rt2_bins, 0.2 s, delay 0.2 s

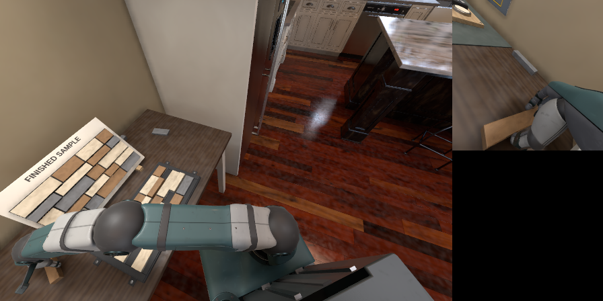R 258 735 847, -10 5 -99, 43 90 0, 33, tips 14 14 124, 15 80 125, 6 44 75. Base. Camera 10 149 1573, 57 -20 -80, -33 -94 0

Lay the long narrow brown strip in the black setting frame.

0 128 127 128 134 138 113 172 128 128 128 128 128 128 128 128 128 128 128 128
